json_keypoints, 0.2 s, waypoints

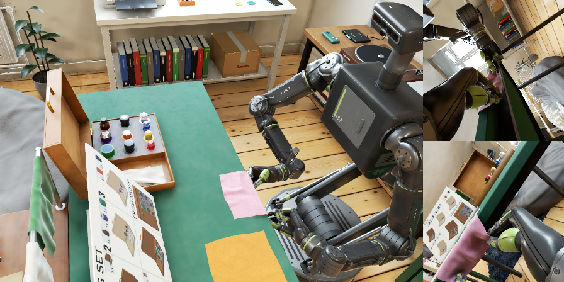R 428 26 726, 71 70 8, 70 -71 -1, 0, tips 15 41 126, 25 50 126, 5 48 126, -10 40 62, -21 40 56. L 434 164 732, 86 -50 -9, 50 86 -1, 0, tips 14 -42 126, 25 -48 125, 9 -52 127, -10 -42 56, -22 -42 51. Base. Camera 840 666 1635, -27 -67 -69, -95 30 8
{"right": {"points": [342.9, -57.7, 716.6, 421.1, 33.4, 726.0, 435.1, 19.2, 725.8], "thumb": [15.0, 40.5, 125.6], "index": [24.6, 49.9, 125.6], "middle": [5.1, 47.8, 125.7], "ring": [-9.8, 40.4, 62.4], "little": [-21.0, 39.6, 56.3]}, "left": {"points": [331.2, 224.3, 742.9, 439.4, 172.5, 732.2, 429.3, 155.2, 732.3], "thumb": [14.3, -42.4, 125.7], "index": [25.1, -47.9, 124.9], "middle": [8.8, -51.8, 127.3], "ring": [-9.7, -42.4, 55.8], "little": [-21.9, -41.6, 50.9]}, "base": [0.0, 0.0, 0.000]}

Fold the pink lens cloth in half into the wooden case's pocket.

{"right": {"thumb": [16.1, 59.3, 119.1], "index": [21.6, 41.2, 122.7], "middle": [5.0, 40.9, 122.0], "ring": [-9.8, 40.4, 60.9], "little": [-21.0, 39.6, 54.3]}, "left": {"points": [331.1, 224.1, 743.0, 439.3, 172.3, 732.3, 429.2, 155.0, 732.4], "thumb": [16.4, -62.6, 118.9], "index": [21.4, -39.6, 122.2], "middle": [5.8, -40.8, 121.7], "ring": [-9.9, -42.3, 55.8], "little": [-21.5, -41.3, 51.2]}, "base": [-0.1, 0.0, 0.000]}
